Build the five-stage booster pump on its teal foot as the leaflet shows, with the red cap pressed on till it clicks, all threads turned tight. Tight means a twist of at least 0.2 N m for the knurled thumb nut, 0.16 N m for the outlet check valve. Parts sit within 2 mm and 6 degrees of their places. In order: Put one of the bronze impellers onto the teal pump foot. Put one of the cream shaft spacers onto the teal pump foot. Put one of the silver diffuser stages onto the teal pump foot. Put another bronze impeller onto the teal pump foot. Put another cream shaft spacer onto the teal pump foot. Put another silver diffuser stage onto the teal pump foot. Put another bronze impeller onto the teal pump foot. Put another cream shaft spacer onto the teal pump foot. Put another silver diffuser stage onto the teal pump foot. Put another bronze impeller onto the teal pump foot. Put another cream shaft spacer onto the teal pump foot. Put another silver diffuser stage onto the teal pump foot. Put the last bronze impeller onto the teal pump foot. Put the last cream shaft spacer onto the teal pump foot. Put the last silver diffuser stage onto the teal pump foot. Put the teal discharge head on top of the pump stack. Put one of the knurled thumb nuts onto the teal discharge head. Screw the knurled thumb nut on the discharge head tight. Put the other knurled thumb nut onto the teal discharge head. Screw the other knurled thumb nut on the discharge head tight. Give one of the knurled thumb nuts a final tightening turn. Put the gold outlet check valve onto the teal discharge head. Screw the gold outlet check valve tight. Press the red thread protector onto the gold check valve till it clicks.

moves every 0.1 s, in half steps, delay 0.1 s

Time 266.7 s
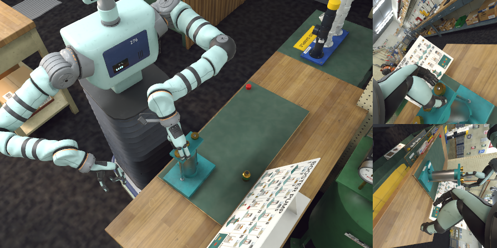C553 R424744368524582448591499542032t513508605i513570606m505537562e324710401 L479726388500600500443500582038t512486604i518436605m504435605e518679461

Lt500495500i500505500m500505500
L498498503
Li500506500m500505500
Lt500496500i500506500m500505500
Lt500496500i500506500m500505500
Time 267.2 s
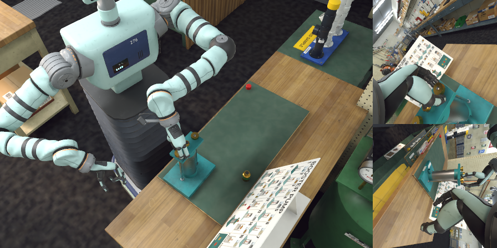C553 R424744368524582448591499542032t513508605i513570606m505537562e324710401 L478726388500600500443500582028t513481604i518442606m504441605e518679461

Lt500496500i500501500m500505500
Lt500496500m500505500
Lt500501500m500505500
Lt501489497i500511497m500503498
L500498504499502502500t502478493i499518495m500506497
L500498504499518502500t503473490i499520493m500508496
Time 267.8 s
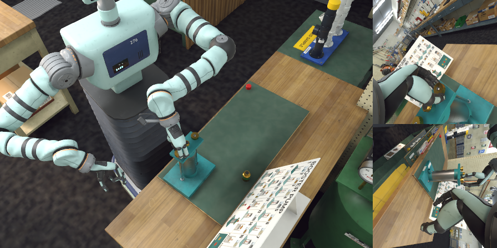C553 R424744368524582448591499542032t513508605i513570606m505537562e324710401 L479726388500600500443500582020t512478604i518445605m504446605e518679461

L500496504500538500500t503477492i499517494m500507497
L500496504500560500500t503477491i499518493m500508497
L498496503500578500500t502475490i499520492
L498496503499586502500t500473488i499523491m501508497
L498496503499586502500t498470486i499525489m501507496
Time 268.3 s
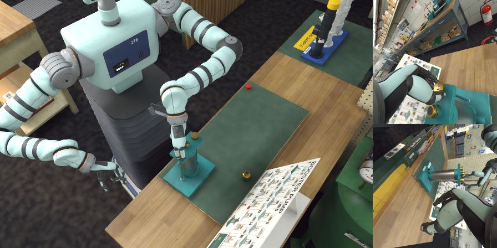C553 R424744368524582448591500542032t513508605i513570606m505537562e324710401 L479726388500600500490500599016t519475604i518444606m503449604e524685467

L493496503500588500500t495471487i498526489m501505497
L495494501500588500500t492473487m501505497
L493494503499588502500i496526488e485532491
L492492505499588502500t486475488i495527488
L491492507499574502500t482476489m501500499
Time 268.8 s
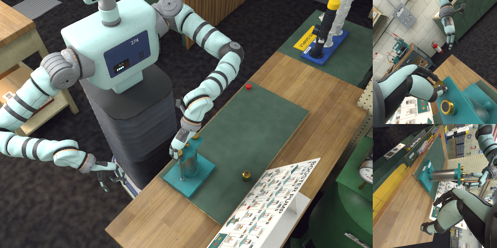C553 R424744367524582448591500542032t513508605i513570606m505537562e324710401 L480727387500600500564500577008t529469601i520443606m503455603e526694470

L493492508500552500500t480478489m501502498
L498492508500530500500t489475488i501525489m501507497
Lt494477488i500522490m501510496
hold
hold
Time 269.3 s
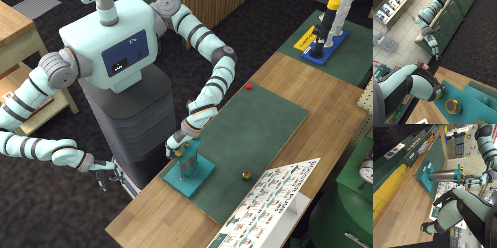C553 R423744368525582448591499542032t513508605i513570606m505537562e324710401 L477726388499600500586501551001t525464601i517451604m503450604e521696466

Lt495481490i499520491
Lt493492497i499512495m501504498
Lt491512504i500496500m500493501
Lt492526506i501485501m500486501
Lt491530506i500483501m500485501
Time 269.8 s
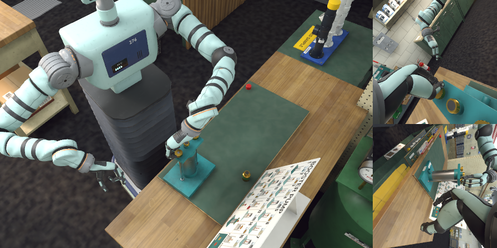C553 R423744368525582448591499542032t513508605i513570606m505537562e324710401 L477726388499600500586501551000t527459599i518450605m503449604e521696466

Lt489534505
Lt487529502i500495500m500496500
Lt490509500
Lt493504500
Lt498495500
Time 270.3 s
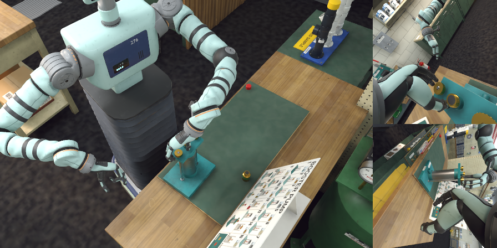C553 R424744367524582448591499542032t513508605i513570606m505537562e324710401 L479726387499600500586500551047t511494604i518434606m503435605e521695466

L500492504t502494500
L505474503t503494500
L511458502500498500500
L523462500500484500500
L536474498500470500500
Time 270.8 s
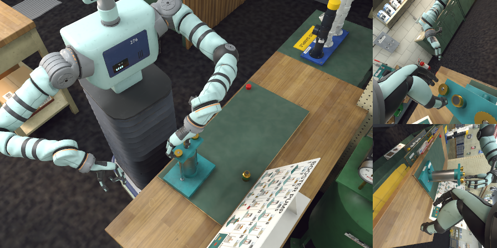C553 R424744368524582448591499542032t513508605i513570606m505537562e324710401 L480721387500600500585500553040t512487604i518435606m503435605e521692466

L546482497500464500500
L550488497500464500500
L549494499500464500500
L548498498500462500500
L545504499498462499500
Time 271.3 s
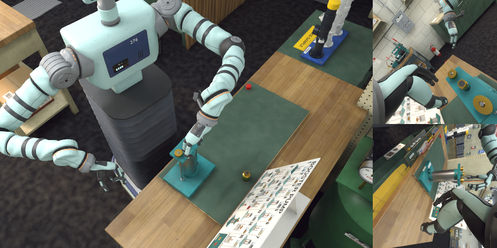C553 R424744368524582448591499542032t513508605i513570606m505537562e324710401 L493718386499600501562500579039t512487604i518435606m503435605e527689471

L544510501498464499500
L542518504500464500500
L539524505500462500500
L536530505500462500500
L535536507500462500500
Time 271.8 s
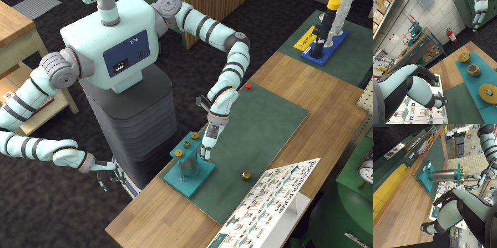C553 R424744368524582448591499542032t513508605i513570606m505537562e324710401 L504723386499600500530500595039t512487604i518435606m503435605e532689477

L533536508501464498500
L533536508501464498500
L533538508498462499500
L533538508498462499500
L535538507500464500500
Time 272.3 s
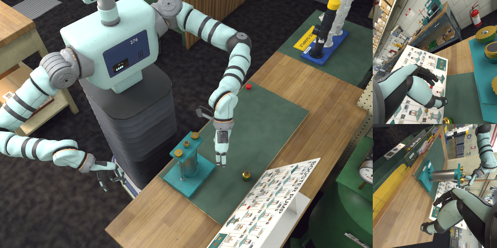C553 R424744368524582448591499542032t513508605i513570606m505537562e324710401 L514734387500600500495500600039t512487604i518435606m503435605e534693481

L535538507500464500500
L534538506500462500500
L533538508501462498500
L533536508499464497500
L533536508498464499500
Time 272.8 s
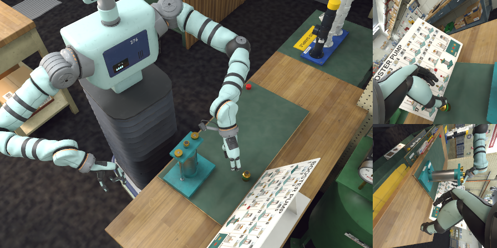C553 R424744368524582448591499542032t513508605i513570606m505537562e324710401 L522744388499600501464499593039t512487604i518435606m503435605e534697481

L534538506500462500500
L535538507500462500500
L533536508499462497500
L533538508499462497500
L533538508500464500500
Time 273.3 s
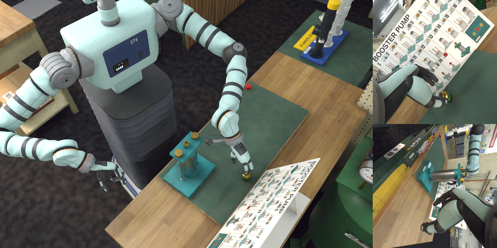C553 R424744368524582448591499542032t513508605i513570606m505537562e324710401 L532757389500600500431500572039t512487604i518435606m503435605e531702480

L533536508500464500500
L527530505500470500500
L520522505501478498500
L511510504499488497500
L502500504498496499500
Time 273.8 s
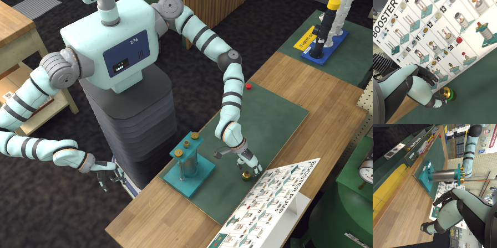C553 R424744368524582448591499542032t513508605i513570606m505537562e324710401 L540765390500600501414499551039t512487604i518435606m503435605e526707476

hold
hold
hold
L499510502t500501500i500499500m500499500
L498524503
L498528503
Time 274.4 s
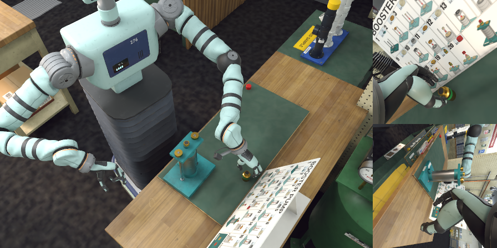C553 R424744368524582448591499542032t513508605i513570606m505537562e324710401 L540768390500600500413500550040t512487604i518434606m503434605e526708475

L498524503
L498522503
L500520504
L501512503
hold
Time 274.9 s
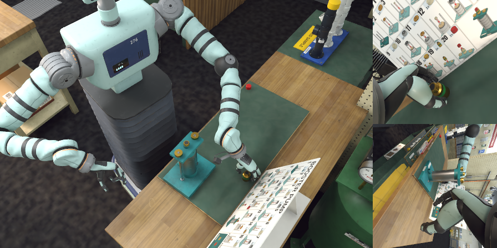C553 R424744368524582448591499542032t513508605i513570606m505537562e324710401 L540775390500600500413500550041t512488604i518434606m503434605e523712475

hold
L500496504500498500500
hold
hold
Lt500497500i500503500m500503500
Lt500495500i500505500m500505500
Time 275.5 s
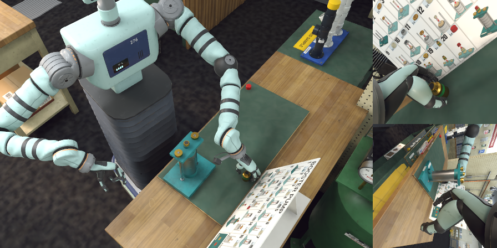C553 R424744368524582448591499542032t513508605i513570606m505537562e324710401 L539775390500600500413500549041t512488604i518434606m503434605e523712475

Li500506500
Lt500495500i500506500m500505500
Lt500496500i500506500m500505500
Lt500496500i500506500m500505500
Lt500496500i500501500m500505500
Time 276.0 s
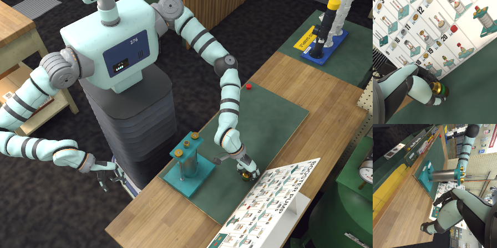C553 R424744368524582448591499542032t513508605i513570606m505537562e324710401 L539775390500600500413500549027t512481605i518442606m503442605e523712475

Lt500498500m500505500
Lt500497499i500505499m500501499
Lt501491498i499509498m501502499
Lt501488497i499511497m501503498
Li499509498
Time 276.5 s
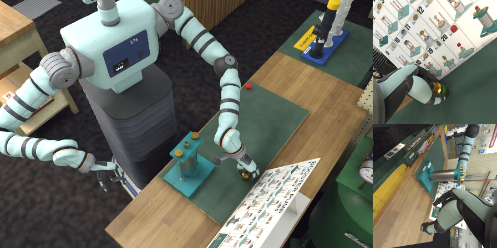C553 R424744368524582448591499542032t513508605i513570606m505537562e324710401 L539775390500600500413500549023t513480604i518444606m503444605e523712475

L499492502t501488497m500504499
L499478502t501487497i500509498e507484497
L498458503i500510497
L488432504t501486497
L474410505t502485496i499511496m500505498
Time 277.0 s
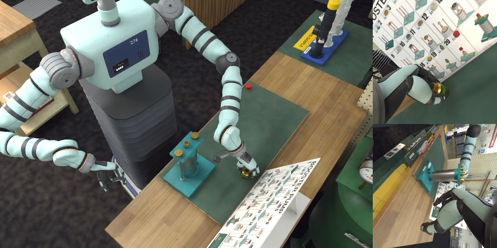C553 R424744368524582448591499542032t513508605i513570606m505537562e324710401 L539769390500600500413500549022t512479604i518445606m503444605e525709475

L455406508t502483495i499511496
L439410508
L432414508
L430414507e497458482
L431414510e494452478
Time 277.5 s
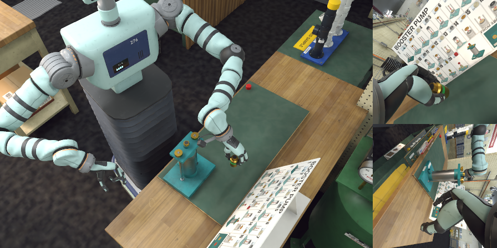C553 R424744368524582448591499542032t513508605i513570606m505537562e324710401 L525745391500600499413500549022t512479604i518444605m503444605e528701475

L431414510
L431414510
L429414509
L429414509
L429420509
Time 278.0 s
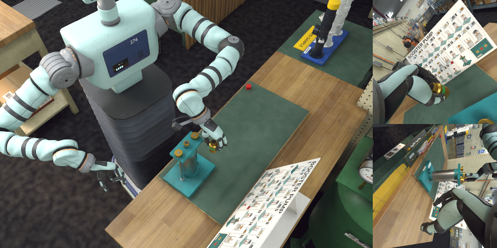C553 R424744368524582448591499542032t513508605i513570606m505537562e324710401 L506723393500600500413500549022t512479604i518444605m503444605e526687469

L424444511
L423472512
L437492509
L454504507
L475502506
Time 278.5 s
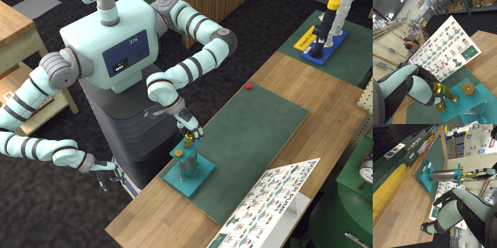C553 R423744368524582448591499542032t513508605i513570606m505537562e324710401 L487714395500600500413500549022t512479604i518444605m503444605e519674462

hold
hold
hold
hold
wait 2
L500502504501502498500
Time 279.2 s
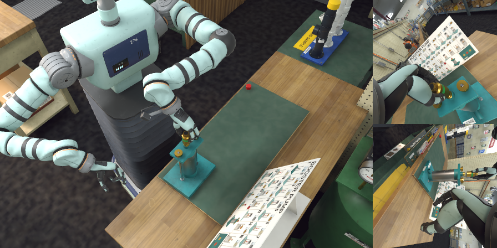C553 R424744368524582448591499542032t513508605i513570606m505537562e324710401 L485715396500600500413500549022t512479604i518444605m503444605e517673461

L499508506
L499510506
L500508504
L501508503
L501508503500502500500
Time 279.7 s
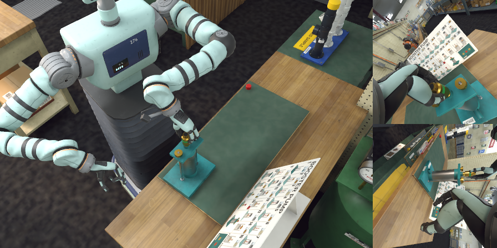C553 R424744368524582448591499542032t513508605i513570606m505537562e324710401 L485717396500600501413500550022t512479604i518444605m503444605e517675461

L500502504500516500500e510530506
L500498504500530500500
L501500503500536500500
L501500503500536500500
L500498504500536500500
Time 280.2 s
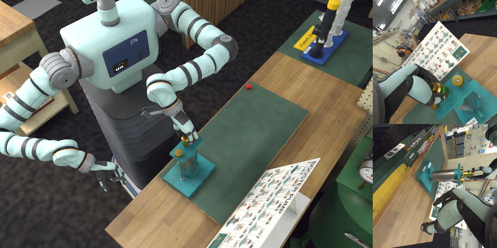C553 R424744368524582448591499542032t513508605i513570606m505537562e324710401 L485719396501600501424500565022t513479604i518444605m503445605e520682463

L500498504500538500500
L501498503500538500500
L500498504499534502500
L500498504499522502500
hold
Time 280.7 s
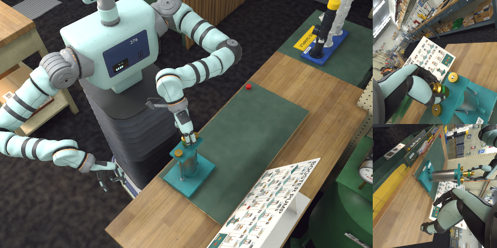C553 R424744368525582448591499542032t513508605i513570606m505537562e324710401 L485719396501600501450500586022t513479604i518444605m503445605e525690468

hold
Lt500484496
hold
hold
L501500503t500492498i500506499m500503499
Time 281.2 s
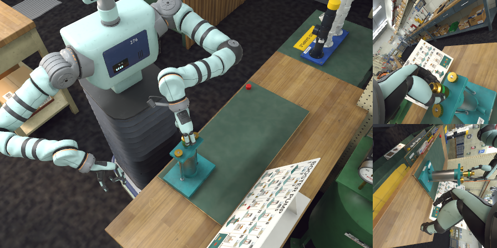C553 R424744368524582448591499542032t513508605i513570606m505537562e324710401 L485719396500600501453500588022t513479604i518444605m503444605e525691469

Lt501500500i500500501m500501500
Lt500501500i500499500m500499500
Lt500501500i500498500m500498500
Lt500502500i500498499m500497500
Lt500502500i500497500m500497500
L500496504t500505500i500495500m500495500
Lt500503500
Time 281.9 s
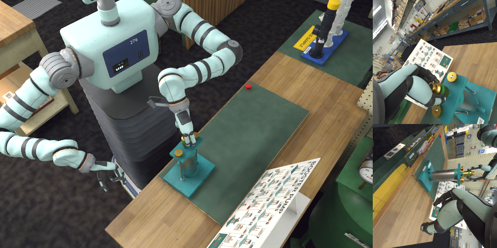C553 R424744368524582448591499542032t513508605i513570606m505537562e324710401 L485719396500600501453500588029t513482604i518440605m503441605e525691469

hold
hold
Lm501499500
L503494507500498500500
L502492508500492500500
L501494505500486500500
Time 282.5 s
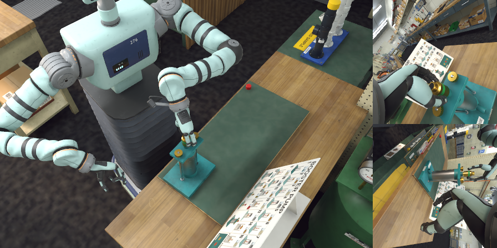C553 R424744368524582448591499542032t513508605i513570606m505537562e324710401 L485719396500600501452500588035t513485604i518437606m504437605e525691469

L500496504500470500500e488486486
L500498504500446500500
L499498502500432500500
L499496502498428499500
L498494503498444499500
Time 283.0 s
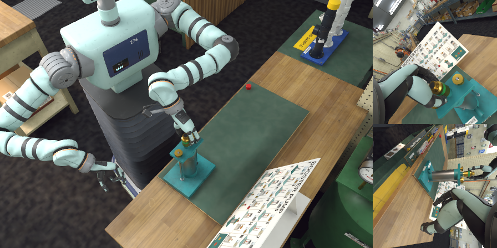C553 R424744368524582448591500542032t513508605i513570606m505537562e324710401 L485719397500600501419499559035t513485604i518437606m504437605e521682464

L501494503500472500500
hold
L501496505500500500500
hold
hold
